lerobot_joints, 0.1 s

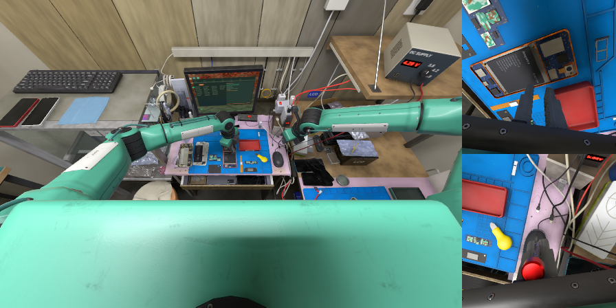R joints 89 52 -123 109 -115 46 -134, 554 -270 136, 24 11 -96, 39 -92 -1, 6. L joints 57 16 -86 77 70 -70 -59, 563 -16 49, -8 -20 -98, 87 -49 3, 16. Torso joints 741. Base. Head 0 60. Camera 122 -2 765, 50 0 -87, 0 -100 0
{"right_j1.pos": 89.5, "right_j2.pos": 52.0, "right_j3.pos": -123.4, "right_j4.pos": 108.9, "right_j5.pos": -115.4, "right_j6.pos": 46.2, "right_j7.pos": -134.3, "right_grip.pos": 5, "left_j1.pos": 56.8, "left_j2.pos": 16.0, "left_j3.pos": -85.6, "left_j4.pos": 77.2, "left_j5.pos": 69.6, "left_j6.pos": -70.2, "left_j7.pos": -59.4, "left_grip.pos": 15, "t1.pos": 740.9, "forward.pos": 0.0, "left.pos": 0.0, "turn_left.pos": 0.0, "pan.pos": -0.1, "tilt.pos": 60.1}

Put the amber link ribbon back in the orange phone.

{"right_j1.pos": 89.9, "right_j2.pos": 52.7, "right_j3.pos": -123.5, "right_j4.pos": 108.4, "right_j5.pos": -114.6, "right_j6.pos": 46.5, "right_j7.pos": -135.5, "right_grip.pos": 0, "left_j1.pos": 53.9, "left_j2.pos": 16.7, "left_j3.pos": -84.0, "left_j4.pos": 82.6, "left_j5.pos": 60.4, "left_j6.pos": -70.6, "left_j7.pos": -29.0, "left_grip.pos": 15, "t1.pos": 740.9, "forward.pos": 0.0, "left.pos": -0.1, "turn_left.pos": 0.0, "pan.pos": -0.1, "tilt.pos": 60.1}
